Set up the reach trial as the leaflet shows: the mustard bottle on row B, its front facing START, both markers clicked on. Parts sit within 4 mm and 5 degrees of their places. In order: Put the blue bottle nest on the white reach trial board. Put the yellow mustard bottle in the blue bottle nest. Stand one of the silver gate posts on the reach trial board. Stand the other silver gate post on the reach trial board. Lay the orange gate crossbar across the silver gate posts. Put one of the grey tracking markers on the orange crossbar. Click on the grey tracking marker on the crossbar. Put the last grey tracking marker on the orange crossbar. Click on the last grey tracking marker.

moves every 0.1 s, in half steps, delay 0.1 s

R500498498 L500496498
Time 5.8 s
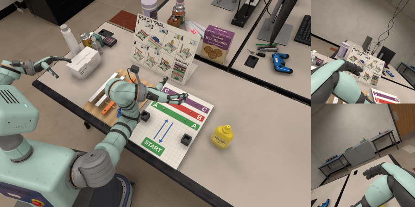C558 R513640355570529565565510425081t513490603i518589604m503590605e463698357 L391655398591529470469498405080t513510603i518411604m503411605e285686377

R500490496e480496503 L500490496e494484498
R500476494502500500500e447476507 L500476494502500500500e483454489
R497460492e424456501 L499458492e479430483
R497448490e420444497 L497446492e483420479
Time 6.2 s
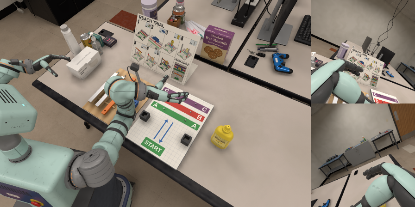C558 R513637355570529565565510425081t513490603i518589604m503590605e457694358 L391652398591529470469498405080t513510603i518411604m503411605e283681376

R499442492e424434495 L498442494e487420481
R500450498e437442490 L500450498e493432486
R502462502e449454485 L502460500e497446486
R504464502e455456483 L502462502e497450486
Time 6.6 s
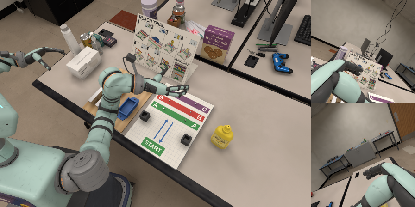C558 R512625354570529565565510425081t513490603i518589604m503590605e441679358 L391640397591529470469498405080t513510603i518411604m503411605e280663372

R502462500e455450483 L502462500e499448486
R500462498e453446483 L502462498e499448488
R500468500e453450481 L500468500e499452488
R502482502e455462481 L500482502e499464488
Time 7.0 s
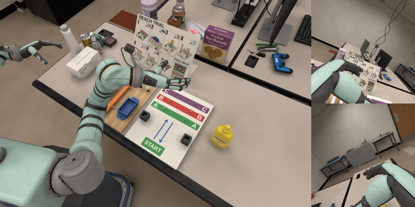C558 R513618355570529565565510425081t513490603i518589604m503590605e431667354 L391633397591529470469498405080t513510603i518411604m503411605e279651369

R502496502498500500500e469480488 L502496500498500500500e500484494
Re488496497
hold
hold
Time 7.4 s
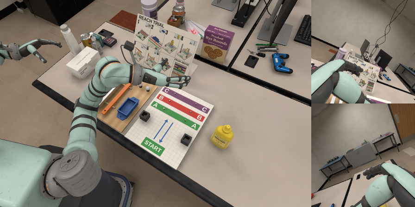C558 R512616356570530565565509425081t513490603i518589604m503590605e424662351 L391632398591528469469497405080t513510603i518411604m503411605e279646367

hold
Re508506501
Re526516500
Re540526499
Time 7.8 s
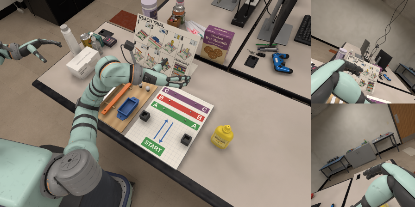C558 R512616355570529565565509425081t513490603i518589604m503590605e425663352 L391631398591528470469497405080t513510603i518411604m503411605e279646367

Re536522496
hold
hold
hold
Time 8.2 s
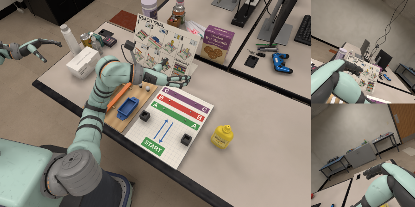C558 R513616356570530565565509425081t513490603i518589604m503590605e432666351 L391631398591528470469497405080t513510603i518411604m503411605e279646367

hold
hold
B500498499
B500491497
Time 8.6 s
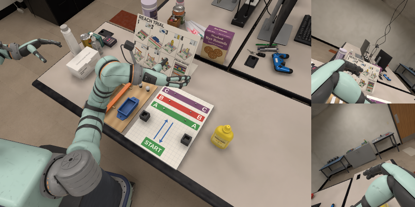C558 R512616355570530565565509425081t513490603i518589604m503590605e432666351 L391631398591528470469497405080t513510603i518411604m503411605e279646367

B499482493
B499472488
B499462485
B498453482
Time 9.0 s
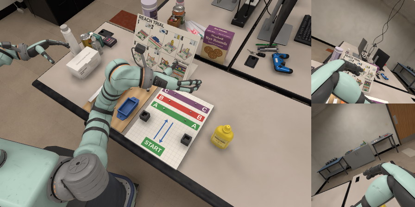C558 R523616349572529563563509423081t513490603i518589604m503590605e441666348 L403631395590528467466498406080t513510603i518411604m503411605e289646368

B497446479
B497441476
B497438475
B497435474
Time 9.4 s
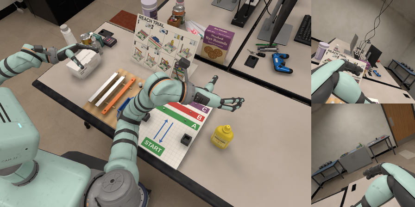C558 R552616332576530558558509419081t513490603i518589604m503590605e468666337 L435631386588528461460497408080t513510603i518411604m503411605e317646366

B497434474
B497436475
B497439475
B497443477
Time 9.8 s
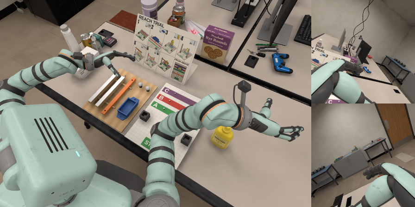C558 R584616310580530552551509415081t513490603i518589604m503590605e500666322 L472631373584529454453497412080t513510603i518411604m503411605e351646363

B498449480
B498456483
B498465486
B499474489
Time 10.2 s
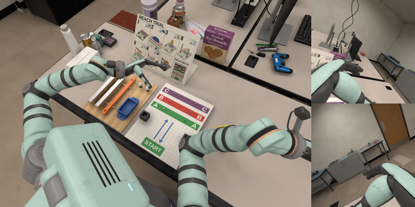C558 R607616291583530547546510412081t513490603i518589604m503590605e524666307 L499631361581529449448497415080t513510603i518411604m503411605e379646358

B500484494
hold
L492498503
hold
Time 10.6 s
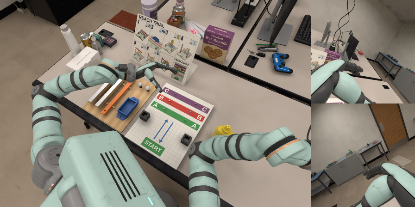C558 R613616286584530545545510411081t513490603i518589604m503590605e532666302 L505631357580529448446497416080t513510603i518411604m503411605e388646355

hold
hold
hold
L504502498
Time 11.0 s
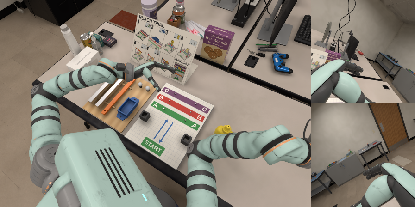C558 R612616286584530545545509411081t513490603i518589604m503590605e532666302 L504631358581528448446497416080t513510603i518411604m503411605e388646356

L501518510502496506500e508516502
L500546526501488514500e516536501
L501576544501478522500e522560497
L498604562500468530500e529580492
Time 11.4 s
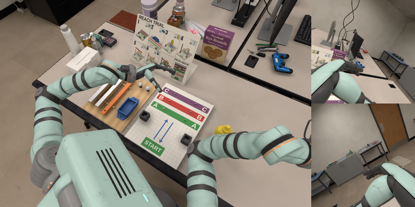C558 R612616286584530545545509411081t513490603i518589604m503590605e532666302 L505639363581535453452494412080t513510603i518411604m503411605e389650356

L487630579500456536500e533600482
L466650592497442542500e536614468
L438662594495430546500e537620452
L407670584493420548500e536622434
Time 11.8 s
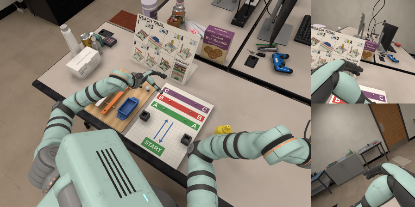C558 R612616286584530545545509411081t513490603i518589604m503590605e532666302 L499671383580557482490483402080t513510603i518411604m503410605e396671351

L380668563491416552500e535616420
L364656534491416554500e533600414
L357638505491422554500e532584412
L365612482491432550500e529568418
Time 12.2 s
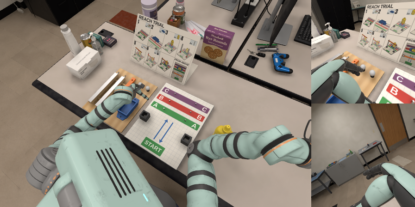C558 R612616286584530545545509411081t513490603i518589604m503590605e532666302 L471708396552583518555484418080t513510603i518411604m503410605e402696334

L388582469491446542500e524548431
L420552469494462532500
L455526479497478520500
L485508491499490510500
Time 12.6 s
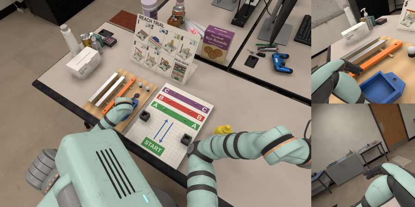C558 R612616286584530545545509411081t513490603i518589604m503590605e532666302 L448725390521594526582498443080t513510603i518411604m503410605e405707319

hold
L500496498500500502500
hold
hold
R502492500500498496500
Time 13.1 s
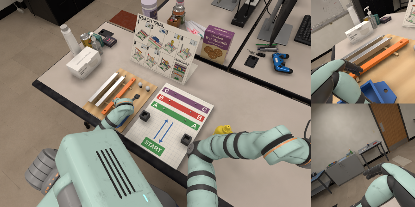C558 R612616286584530545545509411081t513490603i518589604m503590605e532666302 L447725390517595526583500445080t513510603i518411604m503410605e407708317

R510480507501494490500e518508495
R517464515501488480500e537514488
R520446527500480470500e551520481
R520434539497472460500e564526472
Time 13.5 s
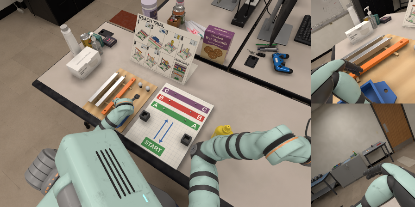C558 R614612289584522549550506413081t513490603i518589604m503590605e536668301 L447725390517595526583500445080t513510603i518411604m503410605e407708317

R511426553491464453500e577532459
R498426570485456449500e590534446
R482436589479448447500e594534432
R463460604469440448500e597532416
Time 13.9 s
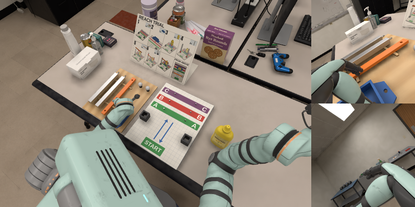C558 R616596302572500569568480429081t513490603i518589604m503590605e553673293 L447725390517595526583500445080t513510603i518411604m503410605e407708317

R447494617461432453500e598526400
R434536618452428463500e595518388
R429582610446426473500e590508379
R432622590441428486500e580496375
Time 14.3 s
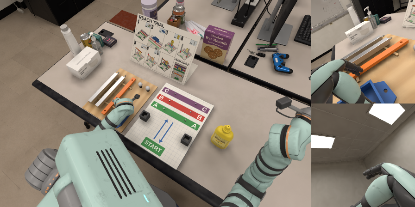C558 R604595329532506594577441478081t513490603i518589604m503590605e574678273 L447725390517595526583500445080t513510603i518411604m503410605e407708317

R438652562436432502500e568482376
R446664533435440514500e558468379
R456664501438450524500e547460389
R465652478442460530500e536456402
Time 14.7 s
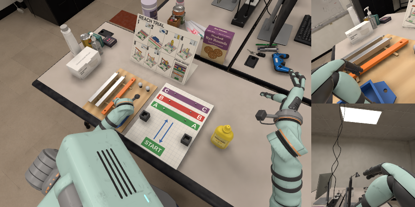C558 R589628344486549586572445543081t513490603i518589604m503590605e589675247 L447725390517595526583500445080t513510603i518411604m503410605e407708317

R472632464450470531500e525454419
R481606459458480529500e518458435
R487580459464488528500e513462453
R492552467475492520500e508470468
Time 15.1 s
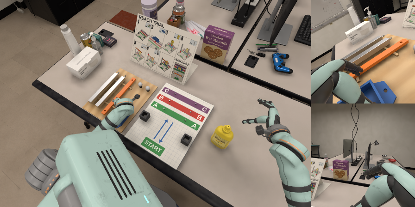C558 R582659337455569557566483573081t513490603i518589604m503590605e594667228 L447725390517595526583500445080t513510603i518411604m503410605e407708317

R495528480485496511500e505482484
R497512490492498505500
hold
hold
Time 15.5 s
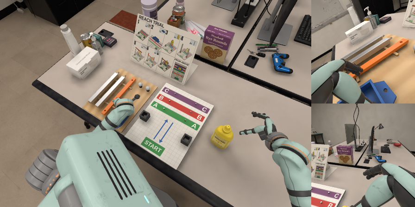C558 R580668331446571546565500576081t513490603i518589604m503590605e596663223 L447725390517595526583500445080t513510603i518411604m503410605e407709318

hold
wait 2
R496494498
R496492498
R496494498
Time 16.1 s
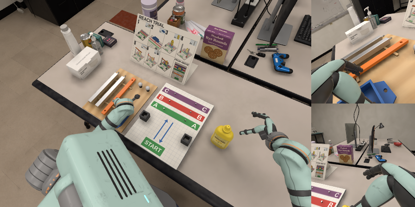C558 R580668331446571545564500576081t513490603i518589604m503590605e596662223 L447725390517595526583500445080t513510603i518411604m503410605e407708318

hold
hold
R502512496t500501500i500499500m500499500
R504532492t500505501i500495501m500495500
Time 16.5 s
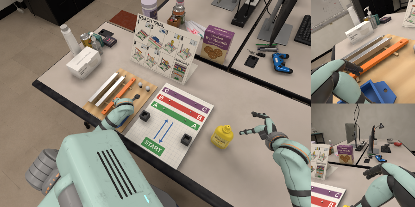C558 R580668331446571545564500576081t513490603i518589604m503590605e596662223 L447725390517595526583500445080t513510603i518411604m503410605e407708318

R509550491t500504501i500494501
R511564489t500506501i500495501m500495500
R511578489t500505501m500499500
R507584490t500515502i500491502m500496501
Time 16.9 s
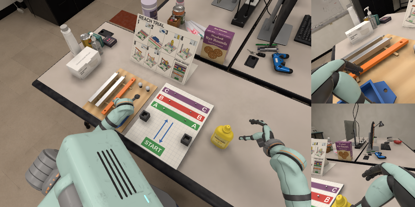C558 R583681329446571545564500577076t513495605i518583605m503584605e593668220 L447725390517595526583500445080t513510603i518411604m503410605e407708318

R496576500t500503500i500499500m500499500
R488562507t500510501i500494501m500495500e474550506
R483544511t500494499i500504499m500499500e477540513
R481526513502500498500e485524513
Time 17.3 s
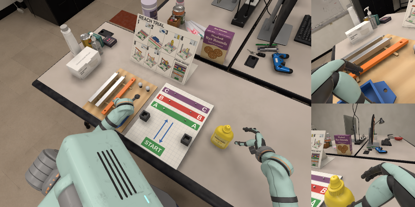C558 R582697330445570545564500577062t513505606i518577607m504581605e588679218 L447725390517595526583500445080t513510603i518411604m503410605e407708318

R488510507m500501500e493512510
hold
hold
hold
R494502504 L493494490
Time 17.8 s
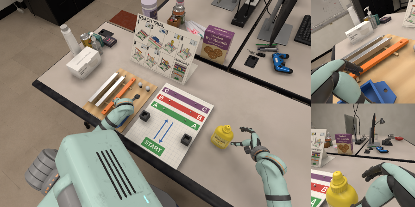C558 R580700331446570546564499577071t513498605i518582606m504581606e586682220 L447725390517595526583500445080t513510603i518411604m503410605e407708318

R487508509498500500500 L485488477e504512474
R483514513 L478484465e506520460
R481518515 L475484456
R479520515 L475498458
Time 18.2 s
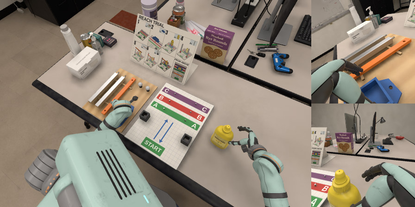C558 R578702333446571545564500577072t513498605i518582606m504581606e585684222 L444723385517595526583500445080t513510603i518411604m503410605e407711312

R481520515 L482516469
R479522515 L493534490
R481520515 L504544506
R483516513 L505540510e485492513
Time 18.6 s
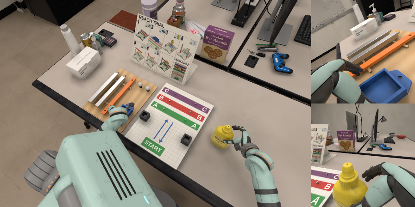C558 R574708337446571545564500577072t513498605i518582606m504581606e582688225 L441727379517595526583500445080t513510603i518411604m503410605e403712306

R485514509 L503528508e487492513
R490508503 L502518504
R494504502 L500512502
hold
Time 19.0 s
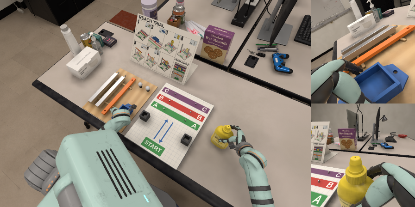C558 R571711339446571545564500577072t513498605i518582606m504581606e580691228 L442735381517595526583500445080t513510603i518411604m503410605e400711308

R498498500
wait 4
L500496498
hold
L498496498
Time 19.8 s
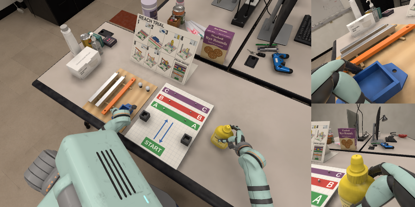C558 R571712340446571545564500577072t513498605i518582606m504581606e579692228 L442735381517595526583500445080t513510603i518411604m503410605e400711308

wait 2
Rt500502500i500498500m500498500 Lt500498501i500502501m500503500
Rt500504500i500496500m500496500 Lt500495501i500505501m500505500
Rm500495500 Lt500496501m500505500
Rt500503500i500497500m500495500 Lt500494500i500505500m500505500
